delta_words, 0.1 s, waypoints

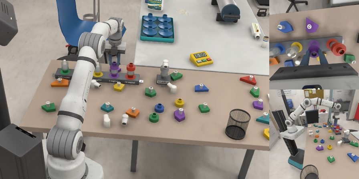R -54 1000 1641, -1 100 0, 100 1 -7, 30. Base. Camera 1109, 3 58 81, 100 -5 0

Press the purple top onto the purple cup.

R up 3 tipaway 0 open 1 B500500500
